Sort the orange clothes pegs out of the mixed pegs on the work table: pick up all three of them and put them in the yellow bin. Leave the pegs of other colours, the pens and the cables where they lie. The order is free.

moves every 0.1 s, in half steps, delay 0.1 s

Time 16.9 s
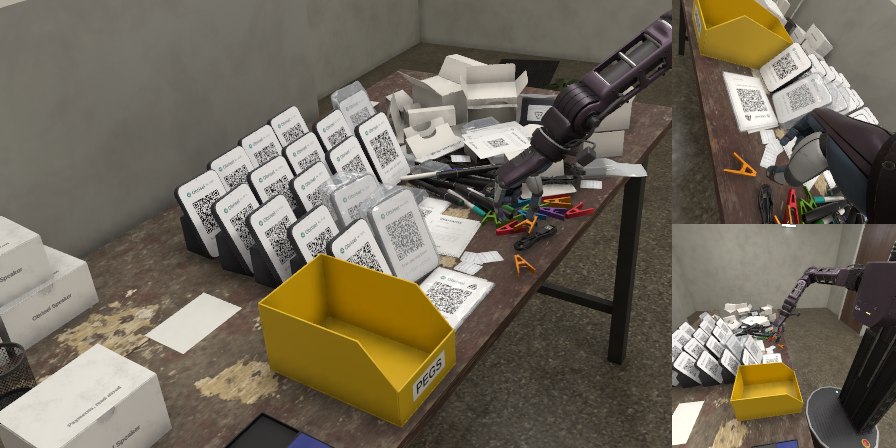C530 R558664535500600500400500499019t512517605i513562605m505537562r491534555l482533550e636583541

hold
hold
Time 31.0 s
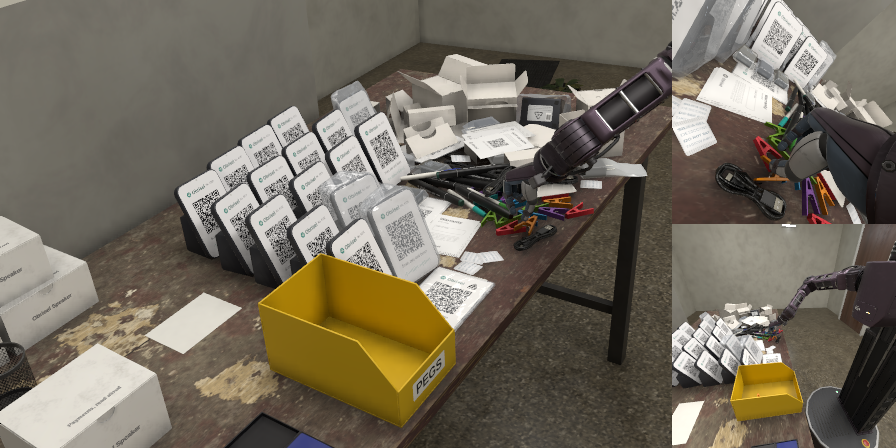C530 R563678559495600507443492582006t512525604i513553605m505536563r492534556l482533550e635599540

R500524498e521558479
R504518500e524554478
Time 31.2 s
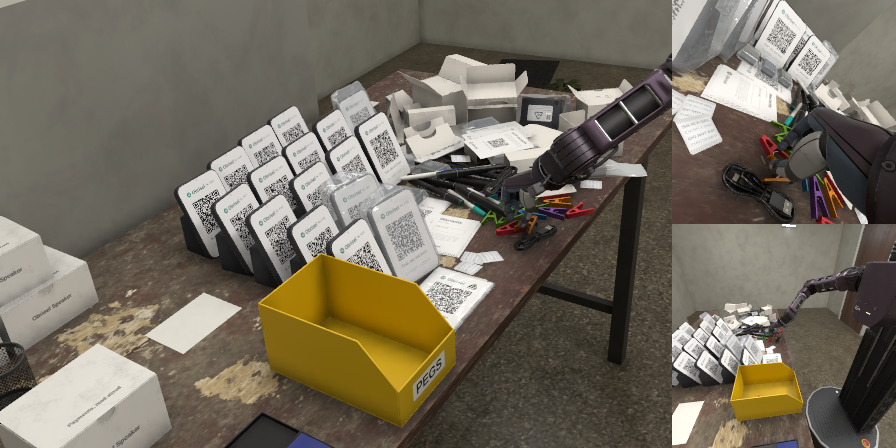C530 R562680559495600506442492581006t512525604i513553605m505536563r492534556l482533550e636601539

R504510500e519538481
R502504500e511522489
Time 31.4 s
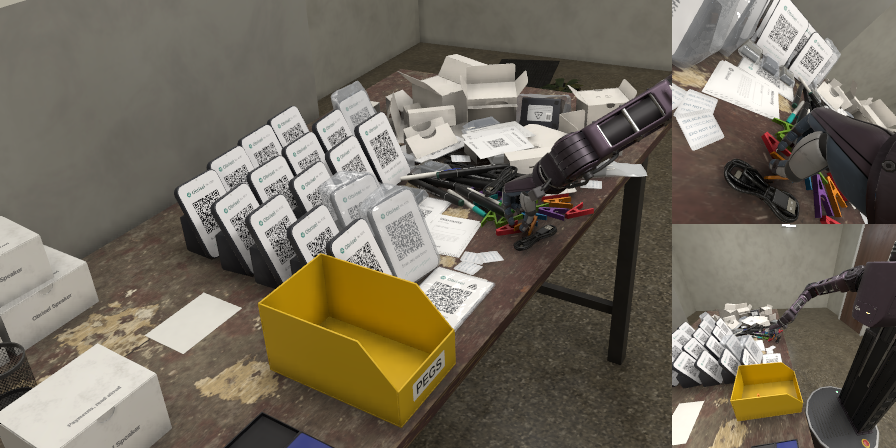C530 R563682559495600506442492581006t512525604i513553605m505536563r492534556l482533550e638607537

hold
hold
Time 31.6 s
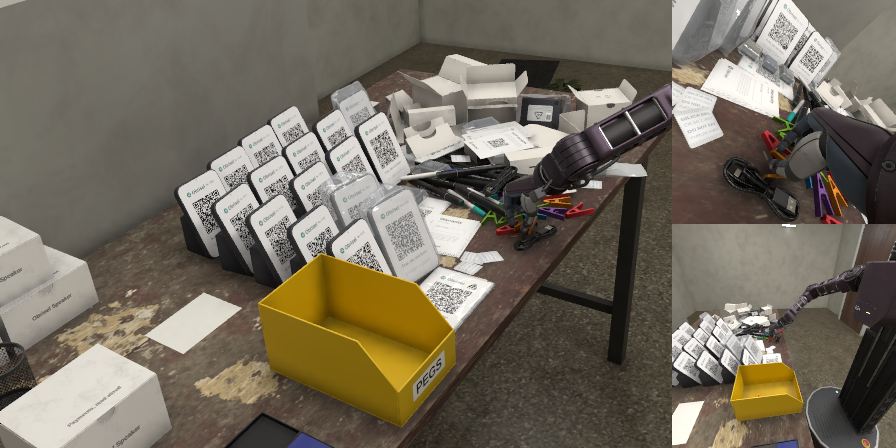C530 R563682559495600506442492581006t512525604i513553605m505536563r492534556l482533550e639610535

hold
Rt500504500i500495500
hold
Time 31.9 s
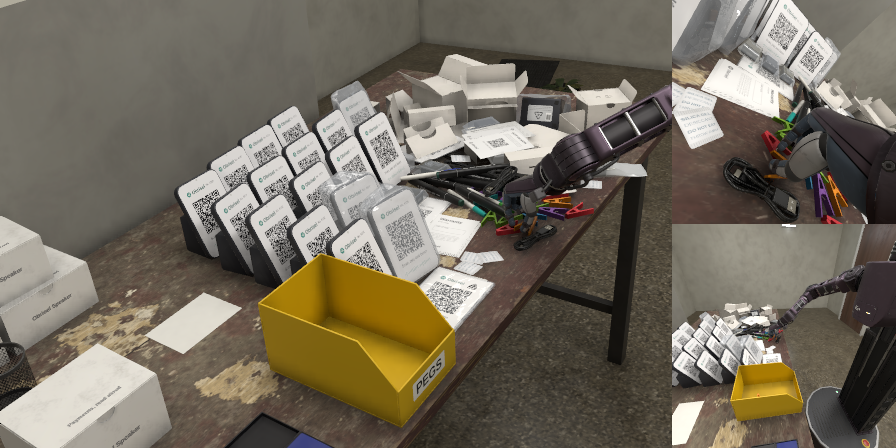C530 R563682559495600507442492581005t512526604i513552605m505536563r492534556l482533550e639610535

Rt500504500i500495500
Rt500504500i501495500
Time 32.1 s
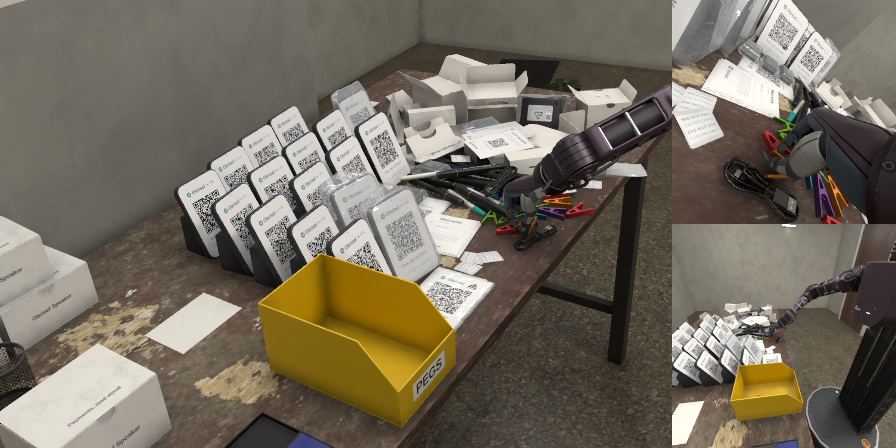C530 R563682559495600507442492581001t512529604i513548605m505536563r492534556l482533550e639610535

Rt500504500i501495500
Rt500504500i501495499
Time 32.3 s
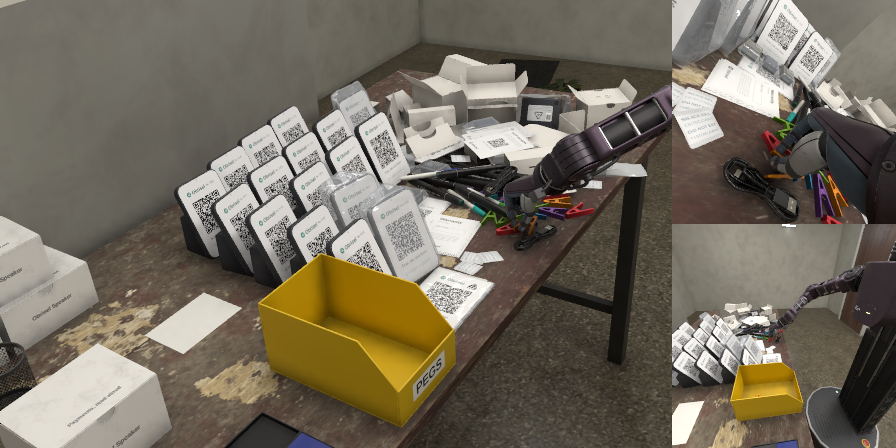C530 R563682559495600506442492581000t513530604i514547606m505536563r492534556l482533550e639610535

Rt500504500
Rt500502499
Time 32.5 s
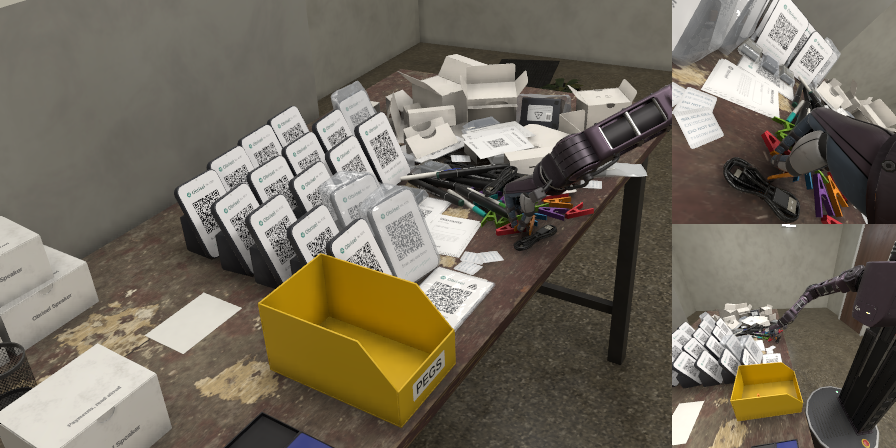C530 R563682559495600507442492581000t512532605i514545605m505536563r492534556l482533550e639610535

Rt501506498i501494498m500500498r500500498l500500498
Rt501505498i501493498m500500497l501500498
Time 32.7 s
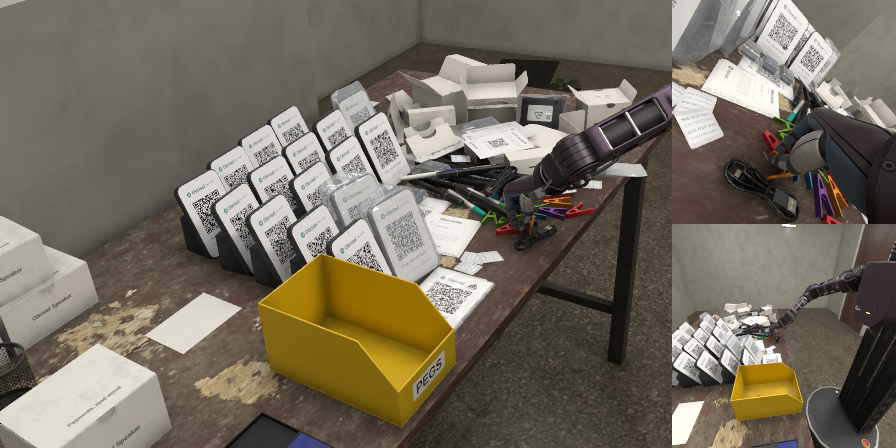C530 R563682559495600507442492581000t512532604i514545605m505536562r492534555l482533550e639610535

R500496498r500500497
R500488498m500500497l501500498
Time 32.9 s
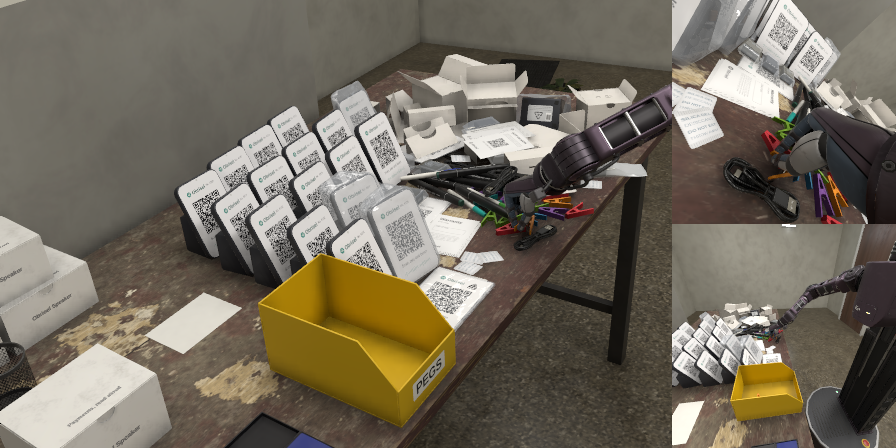C530 R563682559495600506442492581000t513532604i514544605m505536561r492534554l482533549e639610535

R498476498m500500497r500500498l500500498
R498466498t501506498r500500498l500500498
